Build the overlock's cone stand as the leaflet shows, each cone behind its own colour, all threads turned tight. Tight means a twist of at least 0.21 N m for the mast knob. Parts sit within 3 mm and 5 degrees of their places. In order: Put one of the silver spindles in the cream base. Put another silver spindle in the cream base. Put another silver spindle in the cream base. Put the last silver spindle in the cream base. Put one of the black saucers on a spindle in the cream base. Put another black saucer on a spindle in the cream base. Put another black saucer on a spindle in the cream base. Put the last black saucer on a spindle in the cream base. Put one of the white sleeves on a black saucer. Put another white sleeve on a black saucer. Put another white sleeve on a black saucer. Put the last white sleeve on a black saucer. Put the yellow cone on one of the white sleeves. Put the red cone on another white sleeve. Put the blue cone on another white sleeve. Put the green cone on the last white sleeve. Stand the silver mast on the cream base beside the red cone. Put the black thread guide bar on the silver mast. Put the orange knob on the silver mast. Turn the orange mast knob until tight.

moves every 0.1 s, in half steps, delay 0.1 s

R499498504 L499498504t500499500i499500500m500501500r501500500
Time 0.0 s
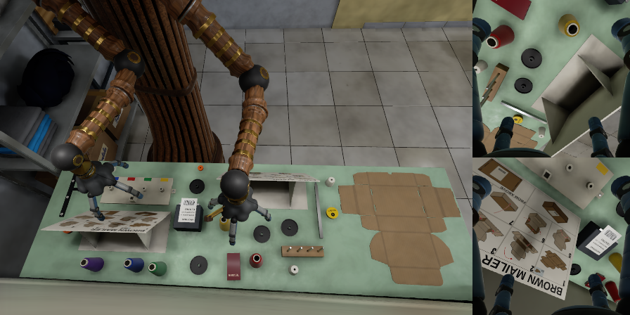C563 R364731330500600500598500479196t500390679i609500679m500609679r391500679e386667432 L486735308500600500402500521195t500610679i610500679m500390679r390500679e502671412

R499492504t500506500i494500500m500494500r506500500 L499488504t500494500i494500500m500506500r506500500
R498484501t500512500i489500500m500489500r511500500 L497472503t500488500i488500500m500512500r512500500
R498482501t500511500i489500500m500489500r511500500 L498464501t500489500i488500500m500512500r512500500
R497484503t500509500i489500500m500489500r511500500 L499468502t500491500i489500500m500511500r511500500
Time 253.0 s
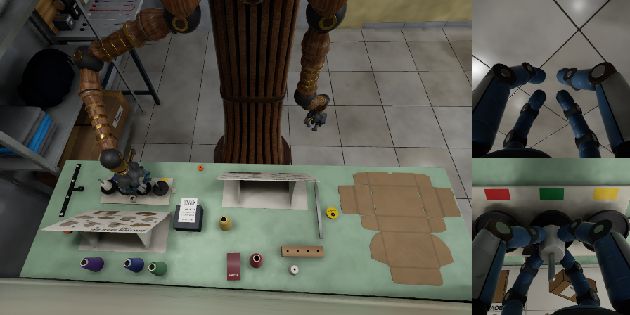C563 R362788358500600500567500426030t500476677i525500677m500526677r475500677e338675450 L616891510500600500400500505029t500524678i525500679m500475679r475500679e568747457

Rt500516492i478500488m500477488r521500489
Rt500514492i479500489m500479489r519501490
hold
Rt500509496i487500494m500487494r512500494
Rt500502499i498500499m500497499r502500499
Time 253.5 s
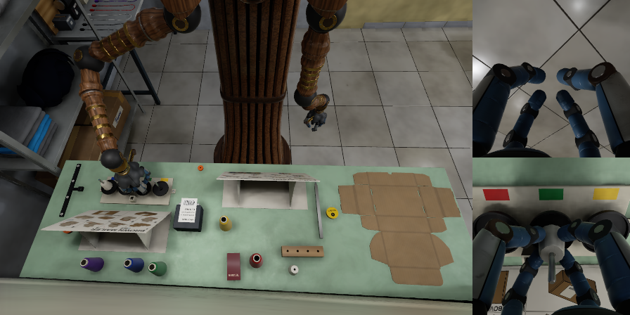C563 R362788358500600500567500426033t500474678i527500678m500527678r474500677e338675450 L616891510500600500400500505029t500524678i525500679m500475679r475500679e568747457

Rt500499500i501500500m500501500r499500500
Rt500499500i501500500m500501500r499500500
Rt500498500i501500500m500502500r499500500
Rt500498500i502500500m500502500r498500500
Rt500493500i507500500m500507500r493500500
Rt500493501i509500501m500507501r492500501
Ri506500501
Rt500497500
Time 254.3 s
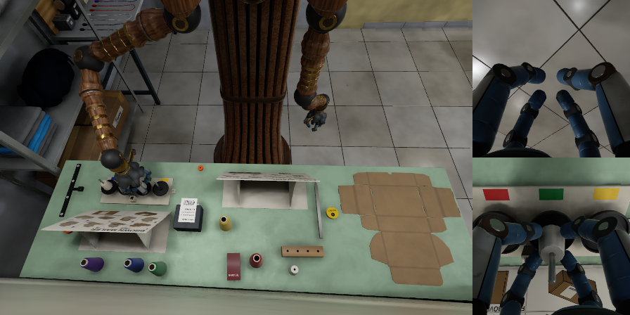C563 R362788358500600500567500426048t500467678i534500678m500534678r467500678e338675450 L616891510500600500400500505029t500524678i525500679m500475679r475500679e568747457

R502488501t500498500
R502466501
R502442501
R502418501
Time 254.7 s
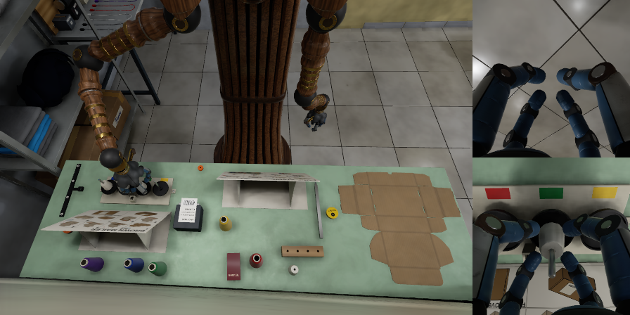C563 R362783357500600500567500426051t500464679i535500678m500535679r465500678e337671451 L616891510500600500400500505029t500524678i525500679m500475679r475500679e568747457

R508404497
R521402487e486448487
R538416473503498499500
R560442454503496499500
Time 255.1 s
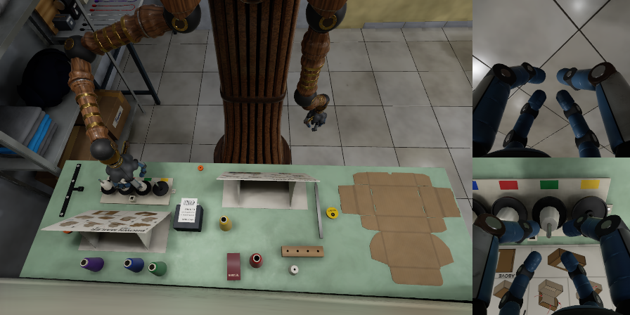C563 R365763355500600499567500426051t500464679i535500678m500535679r465500678e334661449 L616891511500600500400500505029t500524678i525500679m500475679r475500679e568747457

R578470442500496500500
R586490439500496500500
R589500441500496500500e520512410
R590504444500496500500
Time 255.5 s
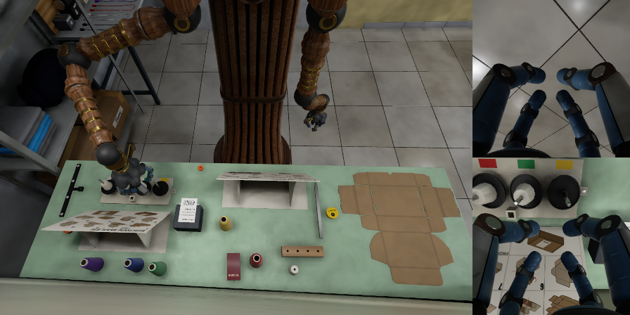C563 R379757344500600500569500428051t500464679i535500678m500535679r465500678e336662436 L616891510500600500400500505029t500524678i525500679m500475679r475500679e568747457

R590504445500496500500
R589506447498496499500
R590504445498496499500e539516417
R589504443e545512413
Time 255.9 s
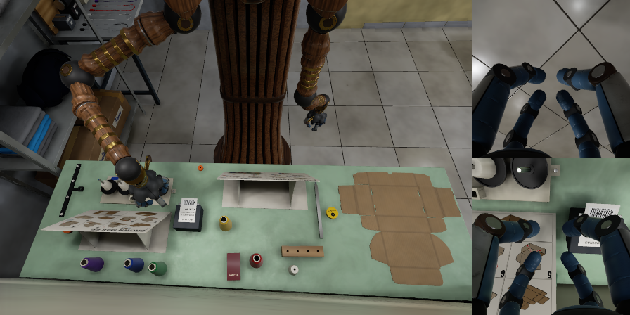C563 R399759332500600500571500430051t500464679i535500678m500535679r465500678e342666416 L616891510500600500400500506029t500524678i525500679m500475679r475500679e568747457

R586506439498496499500e548512416
R584508439498496499500
R581508435497496501500
R576510431497496501500
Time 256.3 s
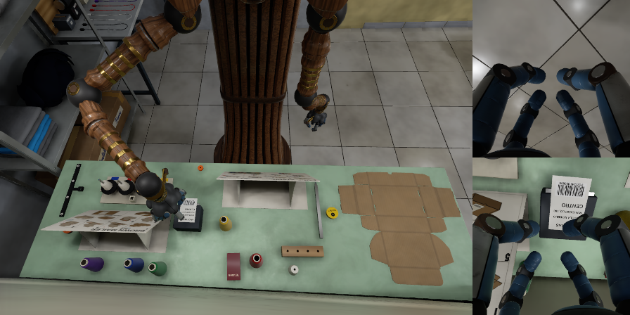C563 R420761316500600501573500432051t500464679i535500678m500535679r465500678e357670392 L616891510500600500400500505029t500524678i525500679m500475679r475500679e568747457

R570510426498496499500
R565510422498496499500e572504425
R558510418e573498427
R549510419497498501500e574500436
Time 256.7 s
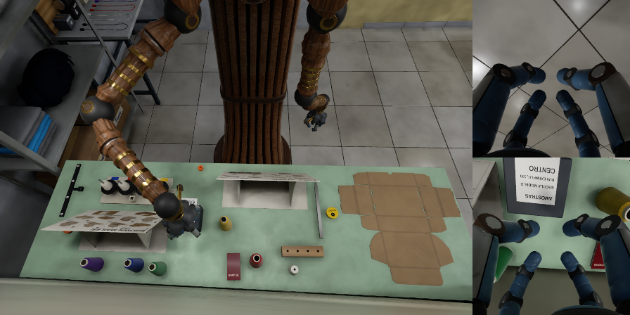C563 R435764299500600501575501434051t500464679i535500678m500535679r465500678e373671375 L616891510500600500400500505029t500524678i525500679m500475679r475500679e569746457

R538508427497496501500e566502448
R526504446e548498466
R514502469
R503500488
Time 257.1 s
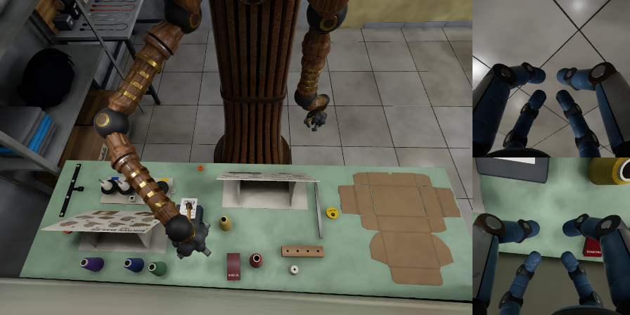C563 R443766285500600501576501436051t500464679i535500678m500535679r465500678e384671367 L616891510500600500400500505029t500524678i525500679m500475679r475500679e568747457

R498498499
R497498501498500499500
hold
B500501500
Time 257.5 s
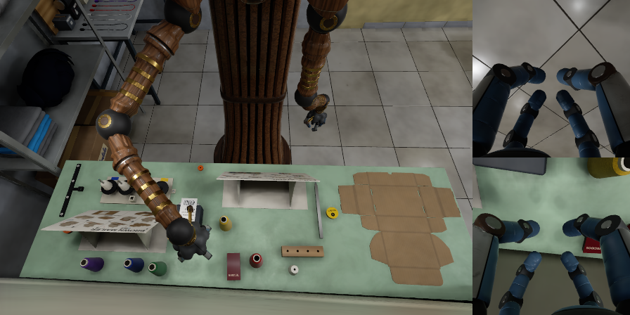C563 R443766284500600500576500436051t500464679i535500678m500535679r465500678e385671366 L616891510500600500400500505029t500524678i525500679m500475679r475500679e569747457

B501507500
B502516500
B504526500
B505535500
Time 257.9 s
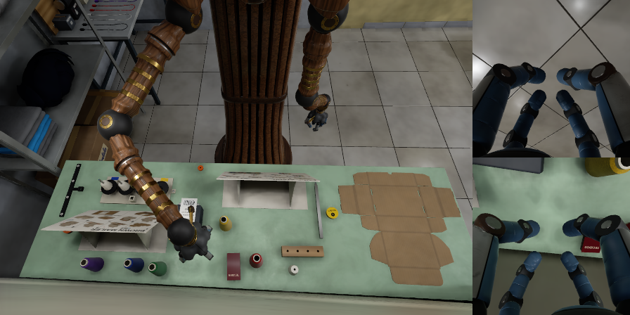C563 R447766283501600500576500435051t500464679i535500678m500535679r465500678e391671365 L621891510500600500400500505029t500524678i525500679m500475679r475500679e575747455

B506543500
B507549500
B509555500
B509559499
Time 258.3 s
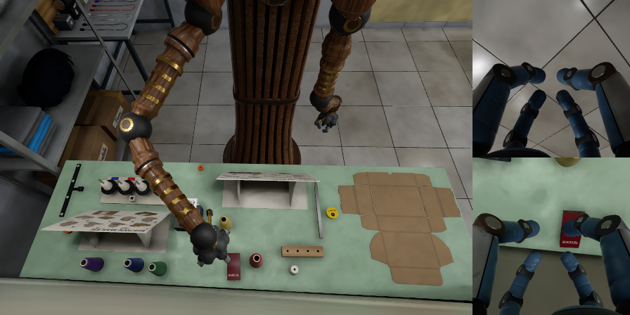C563 R465766279500600500576500436051t500464679i535500678m500535679r465500678e406671362 L638891506500600500400500505029t500524678i525500679m500475679r475500679e590747452

B509563499
B510565500
B510566500
B509565500
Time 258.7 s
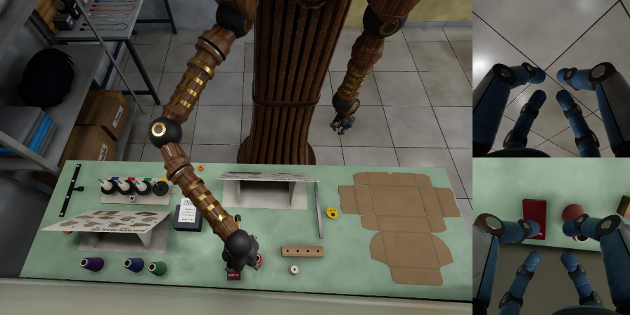C563 R492766274500600500576500435051t500464679i535500678m500535679r465500678e433671357 L665891500500600500400500506029t500524678i525500679m500475679r475500679e617747447

B509563500
B509559500
B508554500
B507549500
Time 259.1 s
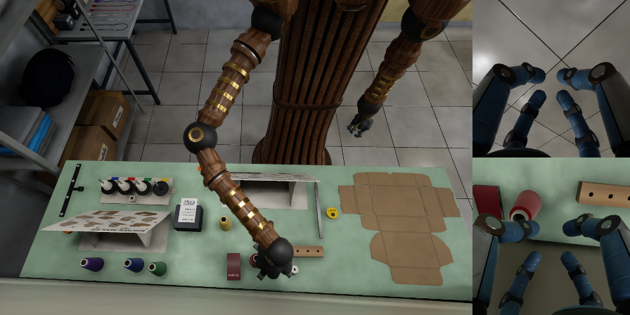C563 R520766268500600500576500435051t500464679i535500678m500535679r465500678e461671351 L693891495500600500400500506029t500524678i525500679m500475679r475500679e645747441

B506542500
B505534500
B504525500
B502516500
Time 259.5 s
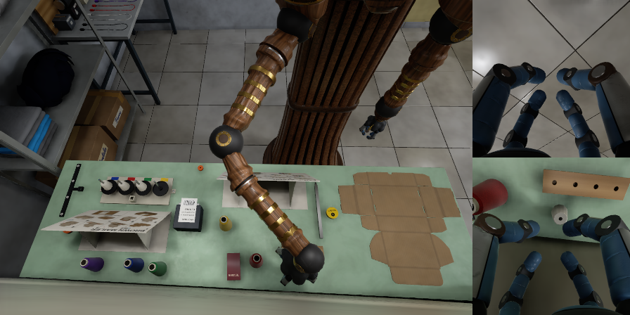C563 R540766264500600500576500435051t500464679i535500678m500535679r465500678e482671347 L714892491500600500400499506029t500524678i525500679m500475679r475500679e666747437

hold
hold
hold
hold
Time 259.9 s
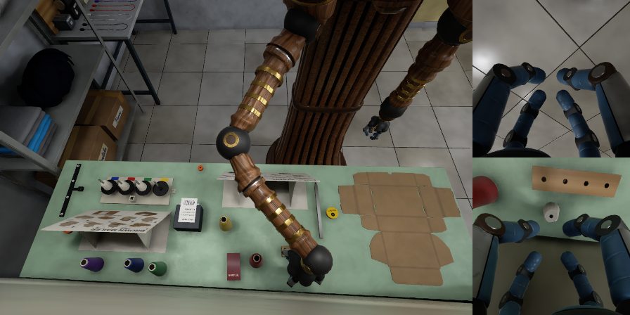C563 R542766263500600500576500435051t500464679i535500678m500535679r465500678e484671347 L716891490500600500400500506029t500524678i525500679m500475679r475500679e668747436

hold
hold
hold
hold
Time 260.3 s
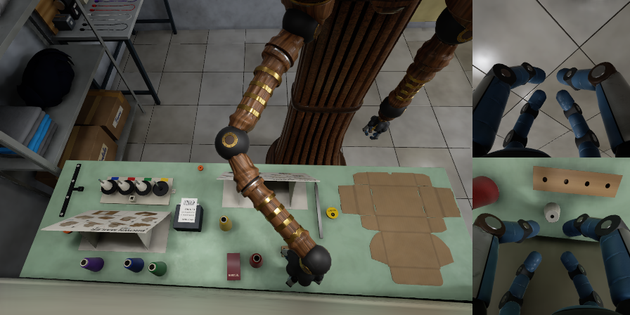C563 R543766263500600500576500435051t500464679i535500678m500535679r465500678e484671346 L716891490500600500400500506029t500524678i525500679m500475679r475500679e668747436

hold
R499522502500504500500t500502500i499500500m500498500r501500500
R502548501500510500500t500502499i497500499m500497499r503500499
R504572502500512500500t500510496i486500494m500485494r514500494
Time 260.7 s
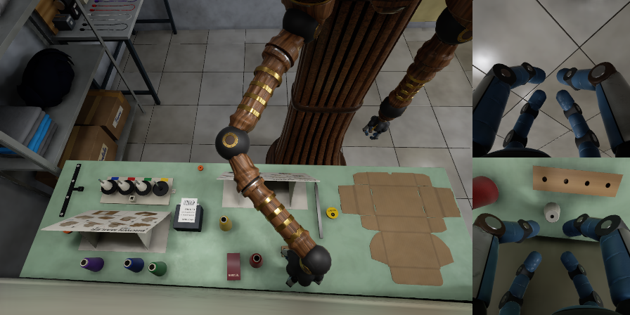C563 R542770263500600501575500434050t500465679i535500678m500535679r465500678e486675347 L716891490500600500400500506029t500524678i525500679m500475679r475500679e668747436

R502582501499514502500t500501500i499500500m500499500r499500500e530540500
R501574503499512502500t500507497i490500496m500490496r509500496e529532499
R499558502498508499500t500496503i506500504m500506504r494500504e523528501
R499552502498504499500t500503499i496500499m500495499r505500499
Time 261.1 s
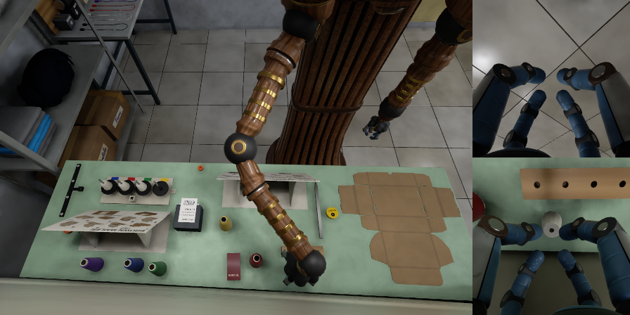C563 R543786263500600501568501427036t500471676i527500676m500526676r472500675e492682347 L716891490500600500400500506029t500524678i525500679m500475679r475500679e668746436

R499550502t500496502i506500503m500507503r495500503
R502542501t500498501
R501532503
R499518502
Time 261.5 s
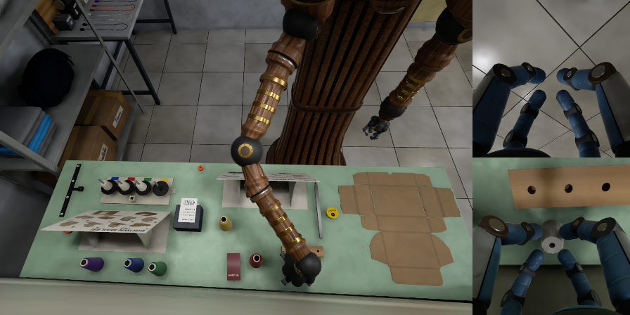C563 R543797263500600501568501426044t500468678i531500678m500531678r469500678e497687347 L716891490500600500400500506029t500524678i525500679m500475679r475500679e668746436

Rr499500501
hold
hold
hold
hold
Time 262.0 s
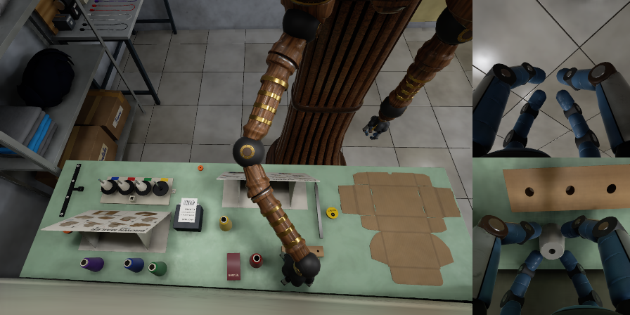C563 R543798263500600501568500426046t500468679i532500679m500533679r467500679e497688347 L716891490500600500400500506029t500524678i525500679m500475679r475500679e668746436

Rt500505500i496500500m500496500r506500500
R501498503
Rt500505500i496500500m500495500r506500500
Rt500505500i495500500m500495500r505500499
Rm500495500
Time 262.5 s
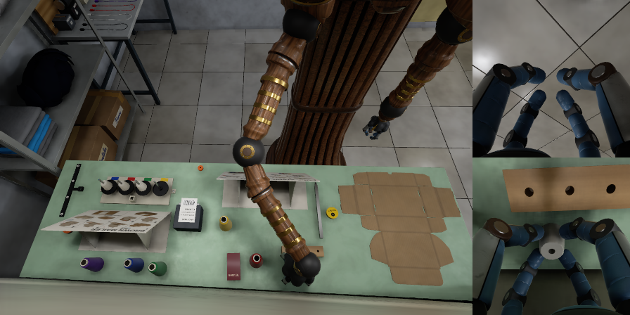C563 R543798263500600501568500426035t500473679i528500679m500528679r473500679e497688347 L716891490500600500400500506029t500524678i525500679m500475679r475500679e668746436

Rt500501500i499500500m500499500
Rt500508495i487500493m500487493r514500493
Rt500516490i476500486m500476486r525500486
R499484502t500519489i473500484m500473484r528500484
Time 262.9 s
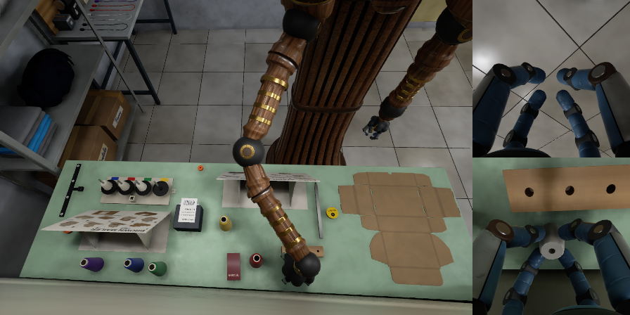C563 R543798263500600501568500426031t500476678i526500678m499526678r476500678e497688347 L716891490500600500400500506029t500524678i525500679m500475679r475500679e668746436

R499460502t500520489i471500483m501471483r530500482
R497434503t500521488i469499481m501468480r532500480e472466494
R496412505t500521487i469499480r533501479e463454495
R477404514e449456506
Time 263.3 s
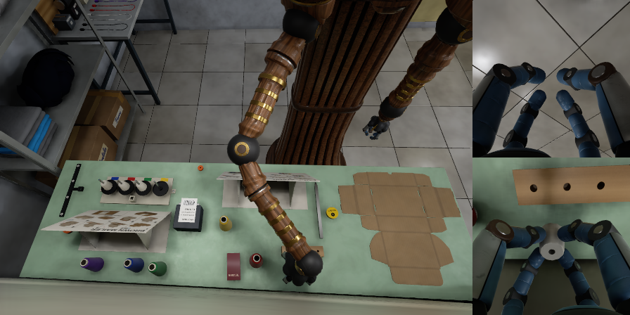C563 R542788263500600500568500426030t500476677i525500677m499525678r476500678e492684347 L716891490500600500400500506029t500524678i525500679m500475679r475500679e668747436

R452414529e436464522
R430434541e424470539
R416454548e423478551
R410466552e427484557
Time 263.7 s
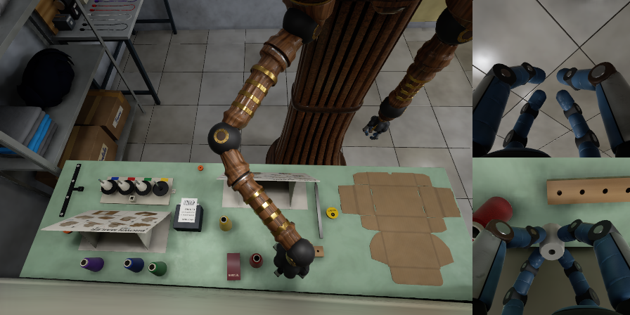C563 R531771270500600500568500426029t500476677i525500677m499525678r476500678e477675353 L716891490500600500400500506029t500524678i525500679m500475679r475500679e668747436

R409470554e430484561
R408474556e433484562
R406480555e439484565
R406486555e444488567
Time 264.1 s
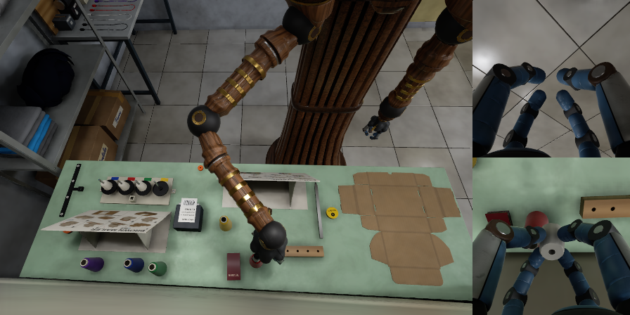C563 R510765282500600500568500426029t500476677i525500677m499525678r476500678e460671367 L716891490500600500400500506029t500524678i525500679m500475679r475500679e668747436

R406488555e450490570
R406490555t500521488m502468480e453490571
R408492556e457486568
R408494556e461486568
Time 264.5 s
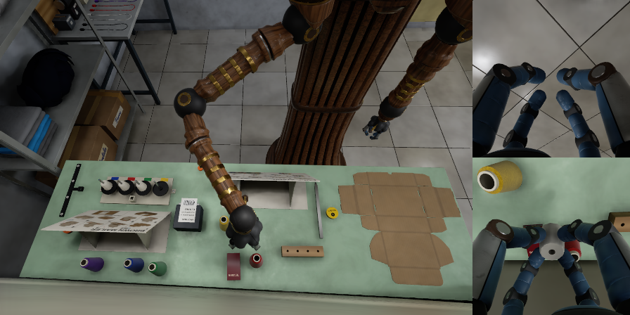C563 R486763295500600500568500426029t500476677i525500677m499525678r476500678e446668388 L716891490500600500400500506029t500524678i525500679m500475679r475500679e668747436

R409492554e466486568
R409490554e470486570
R408490556e473484567
R408490556e476484566
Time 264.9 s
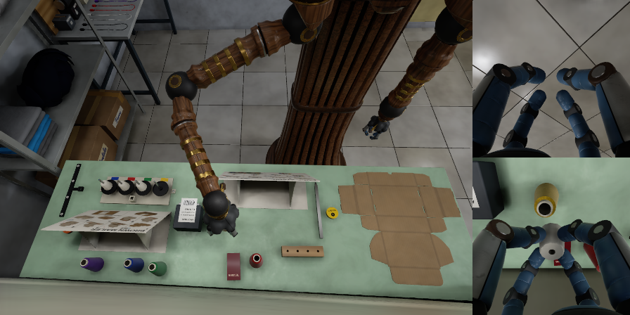C563 R465762307500600500568500426029t500476677i525500677m499525678r476500678e438665404 L716891490500600500400500506029t500524678i525500679m500475679r475500679e668746436

R408492556e479486563
R408492556e482486560
R407490553e486486557
R409490554e489488556
